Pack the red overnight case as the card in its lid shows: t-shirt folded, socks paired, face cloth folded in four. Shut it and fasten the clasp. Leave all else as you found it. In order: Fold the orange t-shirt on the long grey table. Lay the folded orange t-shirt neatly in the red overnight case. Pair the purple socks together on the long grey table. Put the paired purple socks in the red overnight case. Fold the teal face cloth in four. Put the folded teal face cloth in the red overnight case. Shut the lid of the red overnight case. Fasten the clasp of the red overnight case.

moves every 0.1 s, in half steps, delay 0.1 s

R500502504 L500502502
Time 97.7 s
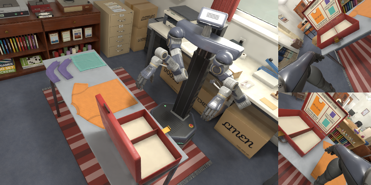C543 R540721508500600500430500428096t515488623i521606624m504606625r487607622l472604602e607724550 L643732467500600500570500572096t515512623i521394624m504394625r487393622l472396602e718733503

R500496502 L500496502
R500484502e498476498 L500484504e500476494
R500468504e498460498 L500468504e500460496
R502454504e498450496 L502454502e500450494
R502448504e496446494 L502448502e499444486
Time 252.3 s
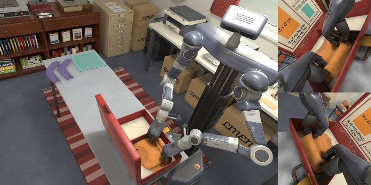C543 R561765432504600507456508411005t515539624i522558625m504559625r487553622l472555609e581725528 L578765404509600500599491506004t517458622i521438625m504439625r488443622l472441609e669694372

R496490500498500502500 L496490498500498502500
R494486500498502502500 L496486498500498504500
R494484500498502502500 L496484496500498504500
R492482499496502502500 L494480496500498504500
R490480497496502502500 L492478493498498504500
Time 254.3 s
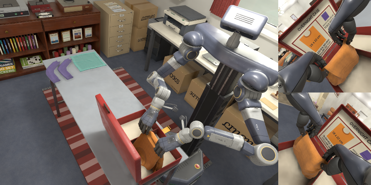C543 R540728418495600492448491415005t515539623i522558625m504559625r487553622l472555609e552713515 L558728389492600498598509516004t517457622i521438625m504438625r488443622l472441609e661679364

R475458482496504504500 L475458480500496506500e485472489
R477468484496502504500 L479466482498498506500
R481476487496502504500 L483476483498498506500
R487484485494502504500 L490486479500498506500
R493492481 L496492478500498506500
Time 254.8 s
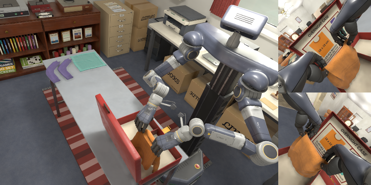C543 R534718412492599489446486417005t515539623i522558625m504559625r487553622l472555609e546708510 L551718383487599497597514518004t517457622i521438625m504438625r488443622l472441609e659675362

R500496478496500504500 L502496476498500506500
R506500476496500504500 L508498475
R507504480 L510502477500500502500
R507504484 L509504481
R507506486 L509506487
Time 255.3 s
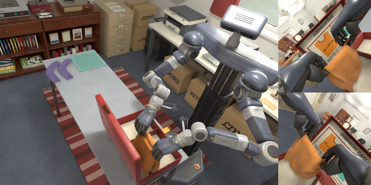C543 R534717406491599486446483418005t515539623i522558625m504559625r487553622l472555609e546706505 L552717376483598497597517518004t517457622i521438625m504438625r488443622l472441609e663675362

R507506490 L509504489
R504504496
hold
hold
L500502502
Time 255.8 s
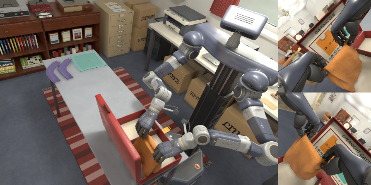C543 R535718403491599486446483418005t515539623i522558625m504559625r487553622l472555609e546706504 L553718374483599497597517518004t517457622i521438625m504438625r488443622l472441609e664675363

hold
hold
hold
hold
L502500502
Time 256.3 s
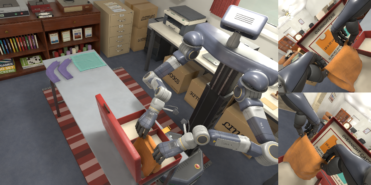C543 R535718403491599486446483418005t515539623i522558625m504559625r487553622l472555609e546706504 L553718374483599497597517518004t517457622i521438625m504438625r488443622l472441609e664675363

hold
hold
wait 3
R496502500 L496500498
R490502497 L492500495
R488500495 L488502495e486488495
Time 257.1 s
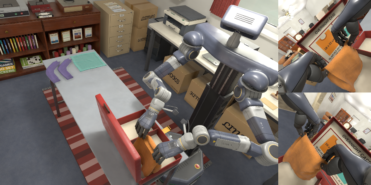C543 R534718403491599486446483418005t515539623i522558625m504559625r487553622l472555609e546706504 L552718373483599497597517518004t517457622i521438625m504438625r488443622l472441609e663675362

R488500495 L488502493
R486500495 L488500493
R484500495 L486500493
R482500495 L484500493
R480502493 L483500491
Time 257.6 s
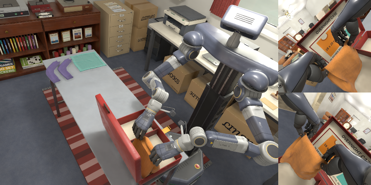C543 R530718400491599486446483418005t515539623i522558625m504559625r487553622l472555609e545704502 L548718371483599497597517518004t517457622i521438625m504438625r488443622l472441609e660674362

R479504492498500500500 L479502490
R477506492498500502500 L477506490500500502500
R476512494498500502500 L479512492500500504500
R482518499498500502500e494496506 L484520497
R487528507 L490528505498500502500
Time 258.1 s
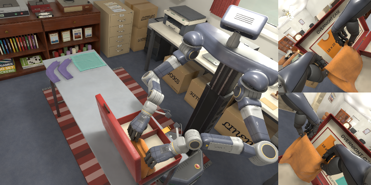C543 R524721398490598485446482418005t515539623i522558625m504559625r487553622l472555609e544703502 L542720368482598497597519518004t517457622i521438625m504438625r488443622l472441609e655675362

R495534512 L495536512e488514505
R503536518 L503536516e496512504
R508536525500498500500 L510534521500500498500
R518532529 L520532528500502498500
R526530532502498498500 L528532532500502498500
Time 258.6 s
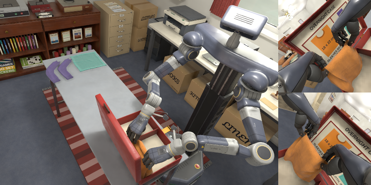C543 R526730402490598484447481417005t515539623i522559625m504559625r487553622l472555609e548709508 L544730373482598497597518517004t517457622i521438625m504438625r488443622l472441609e655680364

R528534532 L528534530500502498500
R526536530502496500500 L526536530500502498500
R522536528502496500500 L524534528500504498500
R524536528502496498500 L526536528500504498500
R524536528 L526536526500504498500
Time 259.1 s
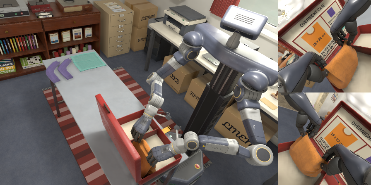C543 R533739410492599486449484415005t515539623i522559625m504559625r487553622l472555609e556716515 L551739381484599498598516515004t517457622i521438625m504438625r488443622l472441609e661688367

R526536526500498500500e526514526 L526536526e515512509
R526534526502496500500e524512524 L526534526500502498500
R524534526 L524534526500504498500
R524532524502498498500 L524532524
R524532522 L524530522500502498500
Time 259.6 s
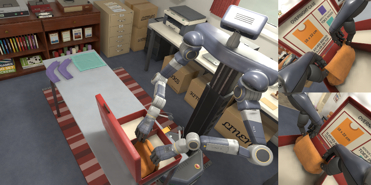C543 R540748417493599487451485414005t515539623i522558625m504559625r487553622l472555609e565721522 L557748388485599498598515512004t517457622i521438625m504438625r488443622l472441609e666693371

R522530522500496500500 L522530522500502498500
R521528520 L521528520
R519526517500498500500 L519526519500504500500
R519526517502498500500 L519524515
R519524515 L517524513
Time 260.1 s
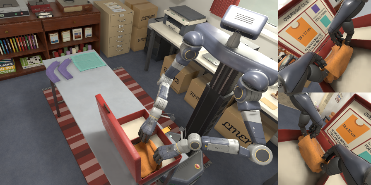C543 R545756421493599488454486413005t515539623i522558625m504559625r487553622l472555609e577724526 L563755392486599499599514509004t517457622i521438625m504438625r488443622l472441609e671697375

R515520513500498500500 L515522513500502500500
R515520513e523504508 L515520513
R513518513500498500500e524504506 L513518513500502500500
R511516513e528504502 L511516511
R511516509500498500500e528504500 L511514509498502500500
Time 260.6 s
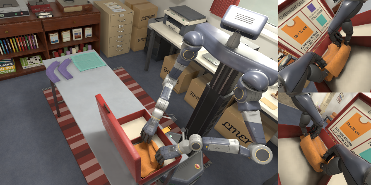C543 R549760424493599488455486412005t515539623i522558625m504559625r487553622l472555609e586726528 L566760396486599499599514508004t517457622i521438625m504438625r488443622l472441609e674700378

R509514509e520502501 L510512507
R509512509e512502505 L507512509500502498500
R507510509500498500500e501500508 L508512507
R507510509e493498510 L508510507
R506508506 L506506504
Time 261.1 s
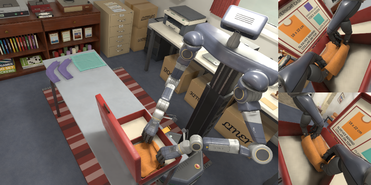C543 R551763425494599488456486411005t515539623i522558625m504559625r487553622l472555609e589726529 L568763397487599499599513507004t517457622i521438625m504438625r488443622l472441609e675701379

hold
L500502502
hold
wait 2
R502502504
hold
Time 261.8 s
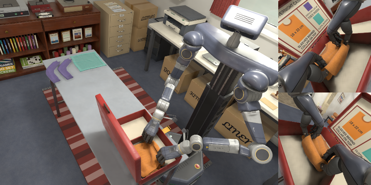C543 R551764425494599488456486411005t515539623i522558625m504559625r487553622l472555609e589726529 L568764397487599499599513507004t517457622i521438625m504438625r488443622l472441609e675701380

R502502504
hold
hold
R504502506498500500500 L504502502500500504500
R505504508496500502500 L508504505500500506500
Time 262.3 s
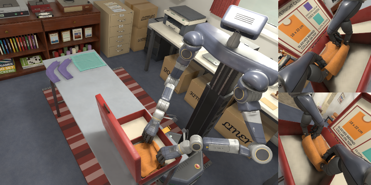C543 R551764426494599487456486411005t515539623i522558625m504559625r487553622l472555609e588726530 L568764397486599499599514507004t517457622i521438625m504438625r488443622l472441609e676701380

R507506509494500504500 L510506507500500506500
R509506511 L509508509500500506500
R509508511494500502500 L509508509500500506500
R509508509494500504500 L510508507500500506500
R509510511494500504500 L511510509500500506500
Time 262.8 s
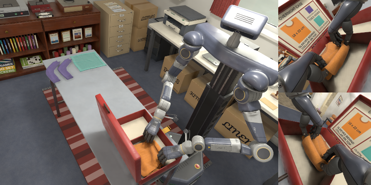C543 R553765427491598482457480412005t515539623i522558625m504559625r487553622l472555609e582724537 L570765399480598499598520507004t517457622i521438625m504438625r488443622l472441609e681704385

R513510511492500503500 L513510509499500508500
R513512513492500503500 L513512511499500510500
R513512513492500503500 L513512513499500508500
R511508509 L509508509500500504500
Ri499490497
